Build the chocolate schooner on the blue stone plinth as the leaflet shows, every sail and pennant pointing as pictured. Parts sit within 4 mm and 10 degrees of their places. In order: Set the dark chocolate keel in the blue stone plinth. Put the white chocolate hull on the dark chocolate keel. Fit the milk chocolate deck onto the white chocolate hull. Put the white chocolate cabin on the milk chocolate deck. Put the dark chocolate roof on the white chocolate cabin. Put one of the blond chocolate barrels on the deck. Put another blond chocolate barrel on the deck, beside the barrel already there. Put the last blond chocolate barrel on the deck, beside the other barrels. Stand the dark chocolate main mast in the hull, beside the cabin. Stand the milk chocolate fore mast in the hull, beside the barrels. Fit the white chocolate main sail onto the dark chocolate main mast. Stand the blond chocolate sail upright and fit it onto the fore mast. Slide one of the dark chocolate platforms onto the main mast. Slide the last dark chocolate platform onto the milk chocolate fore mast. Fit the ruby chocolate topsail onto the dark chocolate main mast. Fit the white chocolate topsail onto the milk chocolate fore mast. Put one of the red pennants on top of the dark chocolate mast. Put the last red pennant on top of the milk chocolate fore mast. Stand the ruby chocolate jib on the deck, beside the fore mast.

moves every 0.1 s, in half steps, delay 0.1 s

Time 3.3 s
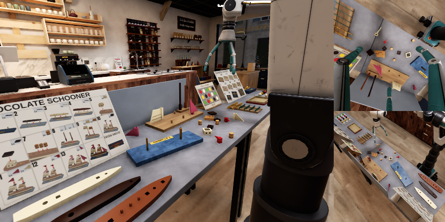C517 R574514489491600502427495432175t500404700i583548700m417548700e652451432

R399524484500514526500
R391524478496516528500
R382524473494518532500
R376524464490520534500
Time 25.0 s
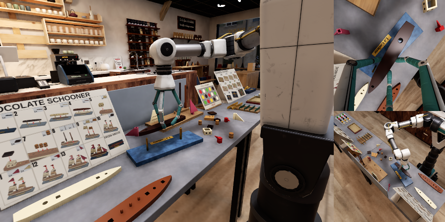C517 R498561419500600500564500423044t500468700i523513698m477513698e579485456

R508524510500526500500
R502520504
R501512498500506500500
hold
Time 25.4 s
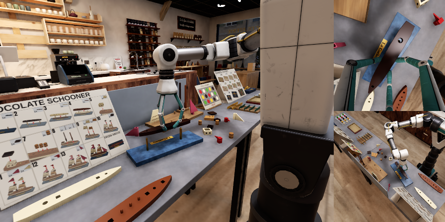C517 R499565420500600499554500416044t500468700i523513698m477513698e581487455

hold
hold
Ri490494497m510494497
R498498496501500498500
R497500493
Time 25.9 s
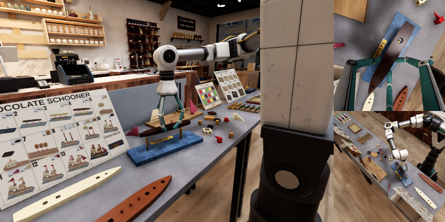C517 R499565420499600499554500416043t500468700i521514698m478514698e581487455

R495502492503502499500
R496504491503502499500
R498506492
R499506494t500512497i495493498m506493498
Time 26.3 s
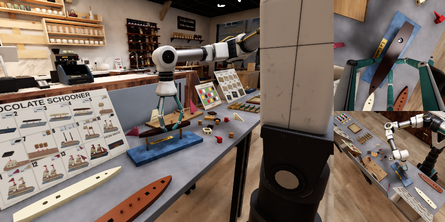C517 R498566419500600500553500415040t500469699i519515698m481515698e579487455

R498506496i495494498m505493498
R499504497t500511497
R499504497i494493498m506492498
R499504497t500512498m507492498
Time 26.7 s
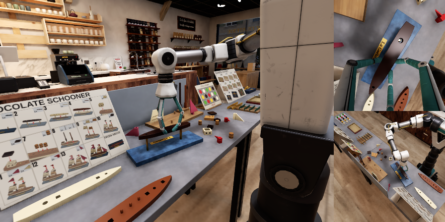C517 R498568419500600501553500415040t500469699i519515698m480515698e579488455

R499506497
R499508497i494492498
R500508496
R499496497i494493498m505492498
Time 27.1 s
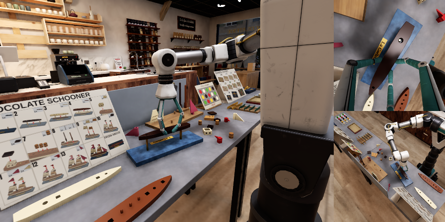C517 R498569419500600501553501415040t500469699i519515698m482516698e579489455

hold
hold
hold
hold
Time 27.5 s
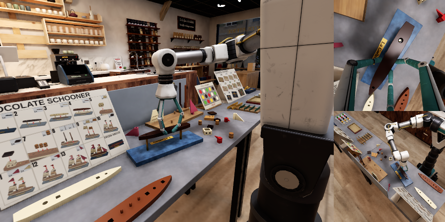C517 R498568419500600501553500415040t500469699i519515698m482515698e579488455

R499492497t500511497i496493498m504493498
R499488497t500510498i498494499m502494499
R499486497t500509498i499495499m501494499
hold
Ri498495499m502494499
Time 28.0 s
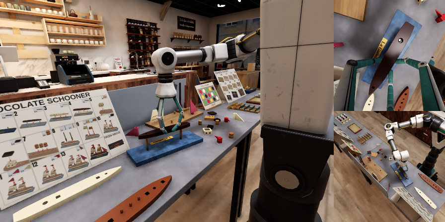C517 R498567419500600501553500415040t500469699i519515698m481516698e579488455

Rt500510498i496494499m504493499
hold
Rm504493498
Rt500509498m503494498
Rt500508498i499495499m501495499
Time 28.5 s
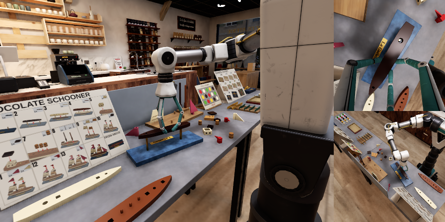C517 R498567419500600501553500415040t500469699i519515698m481516698e579488455

R501496498
hold
Rt500510498i496494498m504493498
Rt500511498i495493498m505493498
hold
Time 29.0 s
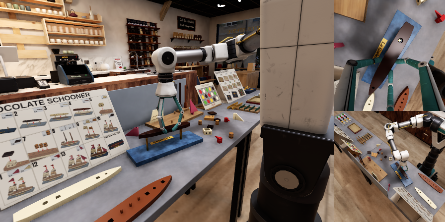C517 R498567420500600501553500415040t500469699i519515698m481516698e579488455

hold
R501498498
R500500500501502498500
R502502501t500510498i497494499m503493499
R501504498
R501504498
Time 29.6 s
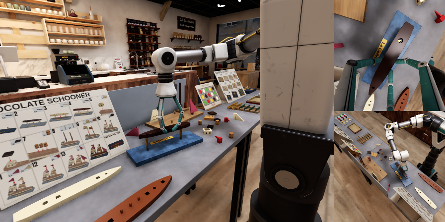C517 R498567420501600501552500415040t500469699i519515698m481516698e579488455

R499504497
R499504497t500509498m503494499
R499508497i498495499m502494499
R500508496
